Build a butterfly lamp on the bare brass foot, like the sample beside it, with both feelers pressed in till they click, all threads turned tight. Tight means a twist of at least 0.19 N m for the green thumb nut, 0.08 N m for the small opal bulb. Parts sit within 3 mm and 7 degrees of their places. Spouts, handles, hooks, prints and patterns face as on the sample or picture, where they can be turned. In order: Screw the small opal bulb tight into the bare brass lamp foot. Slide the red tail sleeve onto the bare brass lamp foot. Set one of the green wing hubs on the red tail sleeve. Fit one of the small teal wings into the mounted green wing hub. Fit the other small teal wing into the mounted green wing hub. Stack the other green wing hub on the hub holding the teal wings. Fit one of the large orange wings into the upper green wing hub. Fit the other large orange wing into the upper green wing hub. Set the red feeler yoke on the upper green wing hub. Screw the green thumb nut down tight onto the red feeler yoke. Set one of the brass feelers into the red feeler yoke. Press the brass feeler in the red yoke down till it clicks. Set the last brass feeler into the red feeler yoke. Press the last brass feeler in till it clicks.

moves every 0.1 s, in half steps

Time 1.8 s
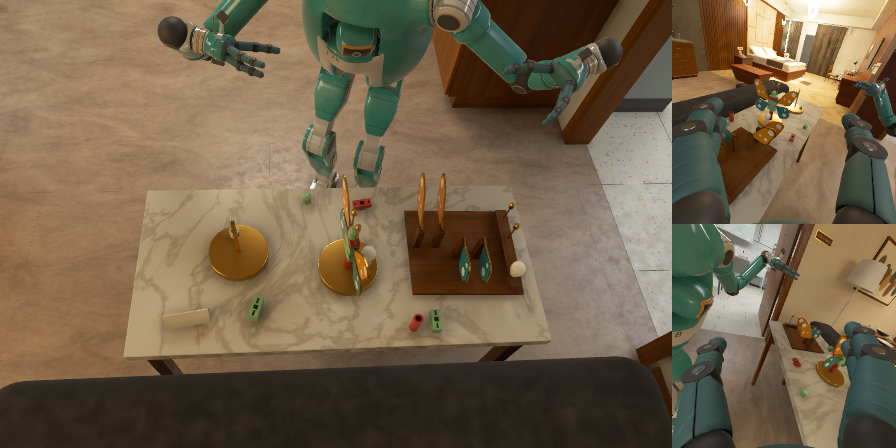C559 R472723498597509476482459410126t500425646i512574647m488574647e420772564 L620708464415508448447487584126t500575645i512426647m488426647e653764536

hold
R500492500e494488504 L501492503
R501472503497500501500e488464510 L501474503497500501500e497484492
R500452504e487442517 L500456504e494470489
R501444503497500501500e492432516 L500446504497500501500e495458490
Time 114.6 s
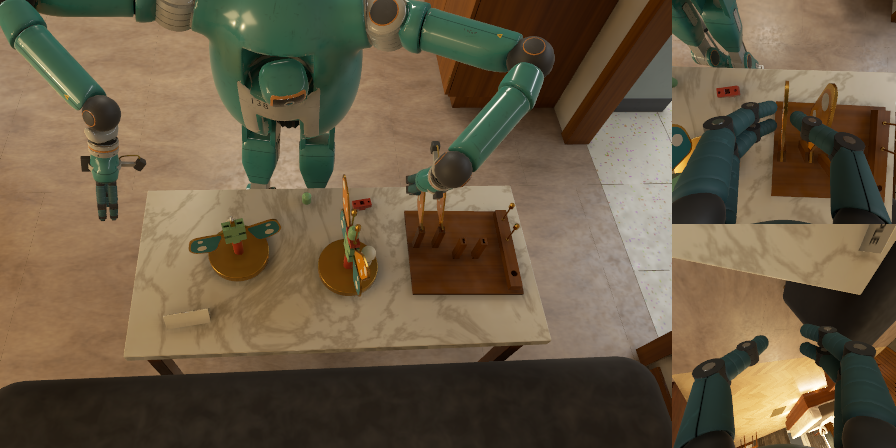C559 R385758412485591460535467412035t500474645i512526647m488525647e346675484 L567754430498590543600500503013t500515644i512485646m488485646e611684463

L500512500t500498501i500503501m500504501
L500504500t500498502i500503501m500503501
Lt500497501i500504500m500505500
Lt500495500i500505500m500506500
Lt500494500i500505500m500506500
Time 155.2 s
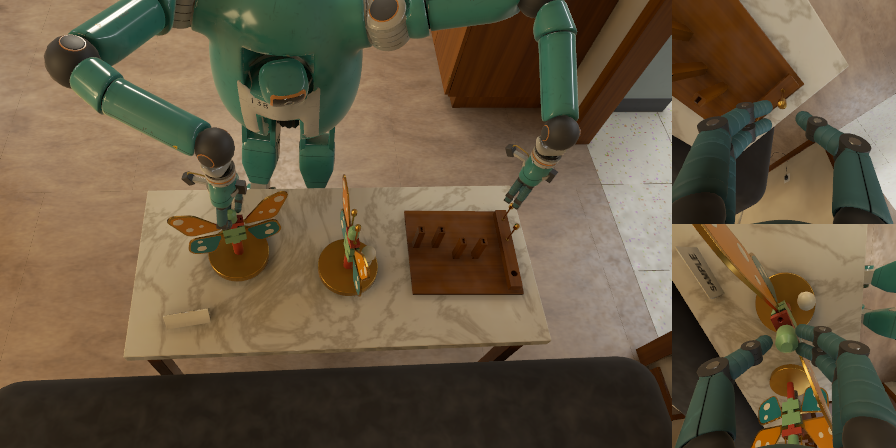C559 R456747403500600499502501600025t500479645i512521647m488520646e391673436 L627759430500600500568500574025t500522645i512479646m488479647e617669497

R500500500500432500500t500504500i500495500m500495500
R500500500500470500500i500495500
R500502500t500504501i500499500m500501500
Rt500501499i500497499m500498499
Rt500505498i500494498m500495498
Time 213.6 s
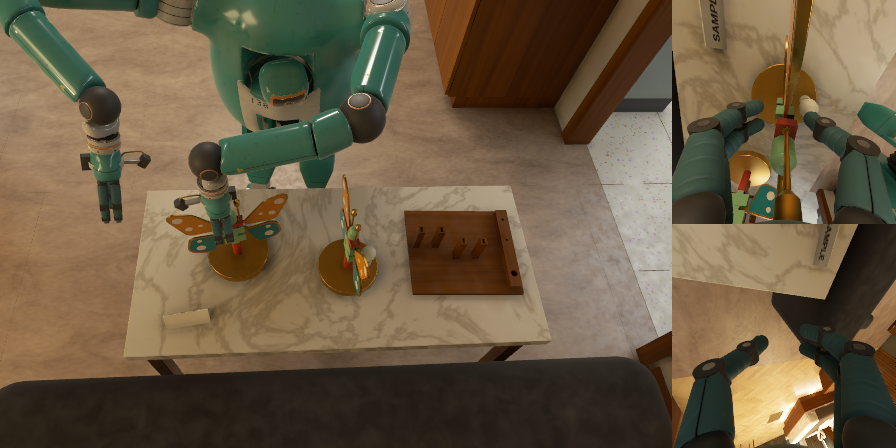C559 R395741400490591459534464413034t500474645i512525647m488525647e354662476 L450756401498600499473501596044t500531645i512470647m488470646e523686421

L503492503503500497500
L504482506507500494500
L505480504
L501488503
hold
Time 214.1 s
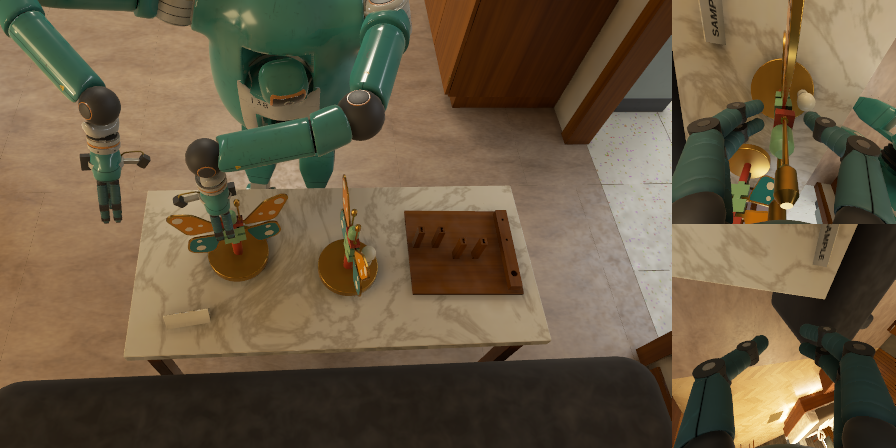C559 R395741400490591459534464413034t500474645i512525647m488525647e354662476 L451752402501600501473499596044t500531645i512470647m488470646e522684422

hold
hold
L500476500
L500448500
L500422500e502454507
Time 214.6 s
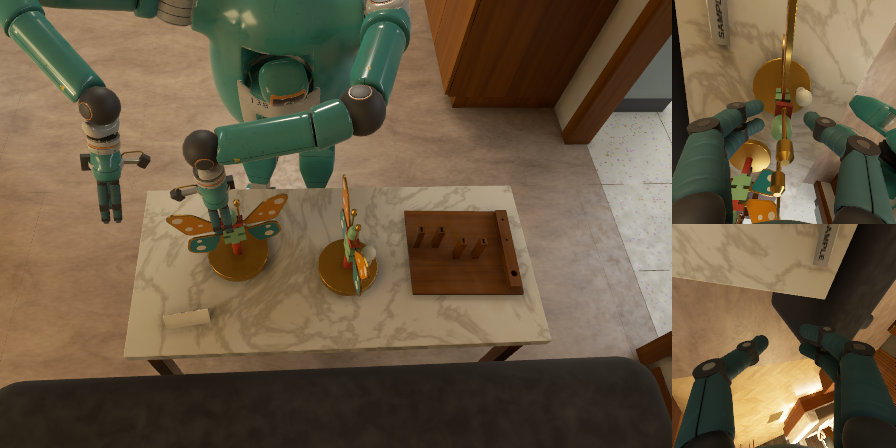C559 R395741400490591459534464413034t500474645i512525647m488525647e354662476 L451745402501600501473499596044t500531645i512470647m488470646e522681422

L506410500498500499500e505446510
L529412498494500498500e529446507
L556430498492500499500e558454501
L583454495490500498500e584464498
L596468494490500498500e597470503
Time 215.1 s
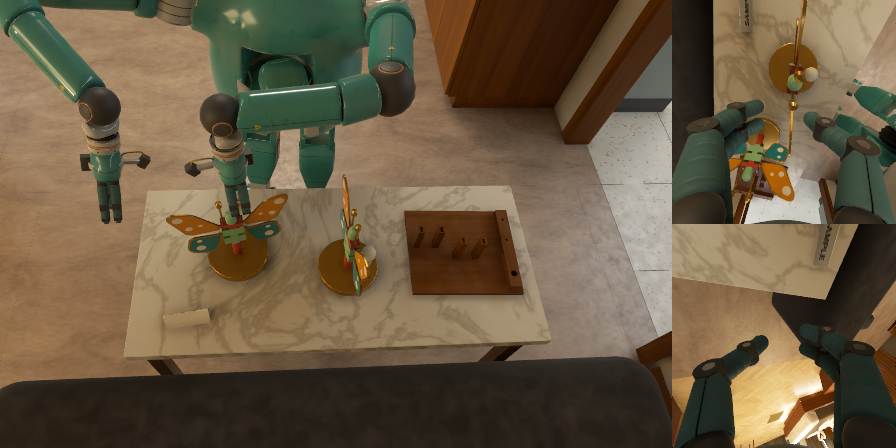C559 R395741400490591459534465413034t500474645i512525647m488525647e354662476 L465726401501600494473506596044t500531645i512470647m488470646e534668423

L603480494490500498500
L604486493490500498500
L602490490488500498500
L603492488488500498500
L602492490488500498500
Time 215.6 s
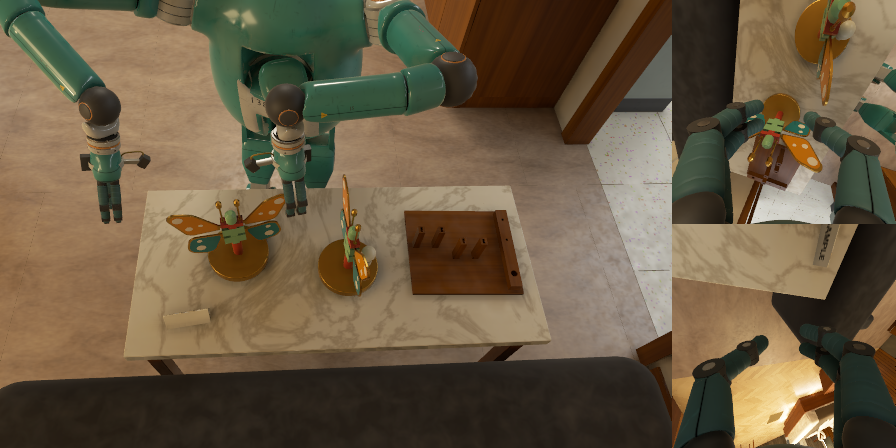C559 R395741400490591459534464413034t500474645i512525647m488525647e354662476 L493722398502598483473517595044t500531645i512470647m488470646e561664427

L602494490490500498500e590492539
L603496488488500498500
L603498488488500498500
L603506488488500498500
L603506488488500498500
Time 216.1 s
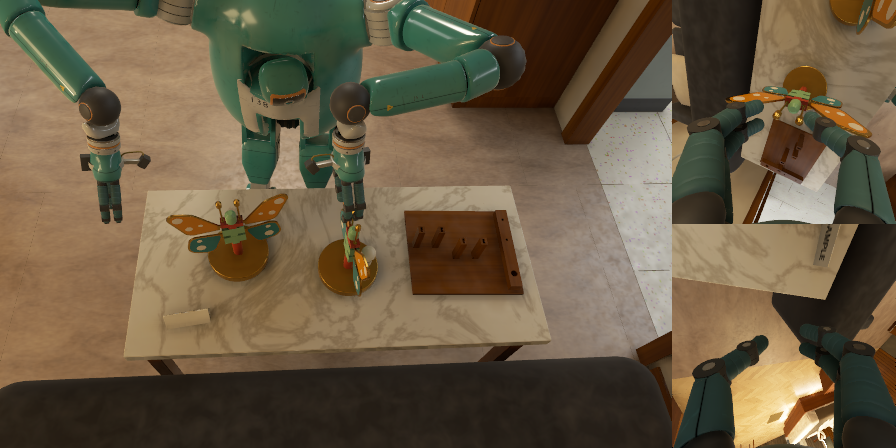C559 R395741400490591459534465413034t500474645i512525647m488525647e354662476 L520722395504596472473528592044t500531645i512470647m488470646e585665439

L603506488488500498500
L603508488487500499500e570506568
L602510490487500499500e565506572
L598510490488500498500e556506571
L581506490490500498500
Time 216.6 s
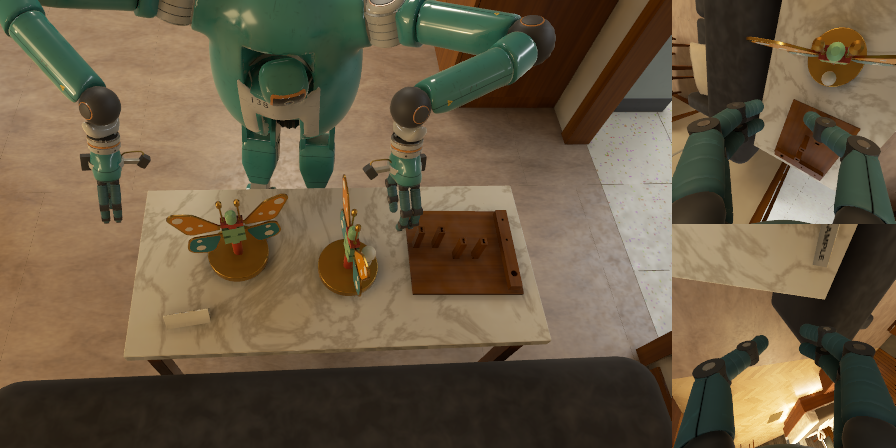C559 R395741400490591459534464413034t500474645i512525647m488525647e354662476 L547724392504592461474539588044t500531645i512470647m488470646e603667457

L563508492494500500500
L534506496496500499500
L511502498
L500500500
hold
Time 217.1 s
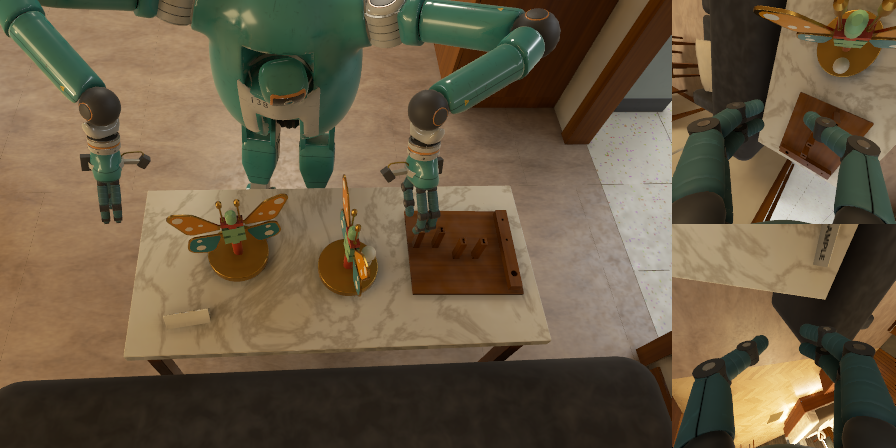C559 R395741400490591459534465413034t500474645i512525647m488525647e354662476 L553724391505591459474541587044t500531645i512470647m488470646e607667464

hold
hold
hold
hold
hold
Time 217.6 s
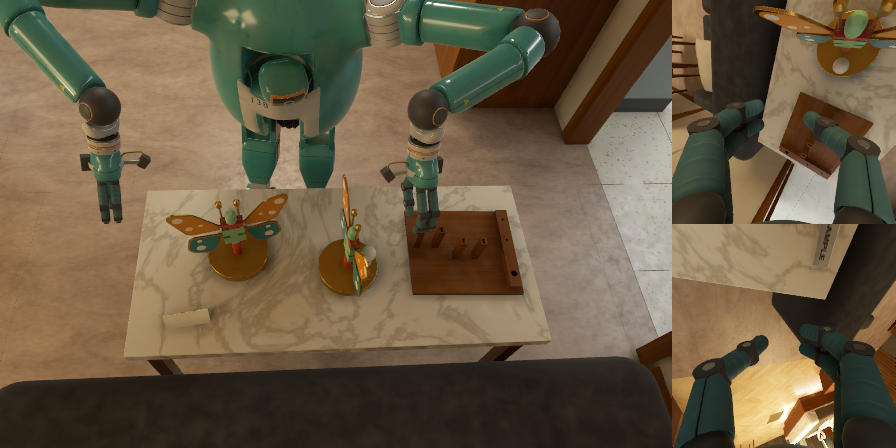C559 R395741400490591459534465413034t500474645i512525647m488525647e354662476 L553724391505591459474541587044t500531645i512470647m488470646e607667464

done
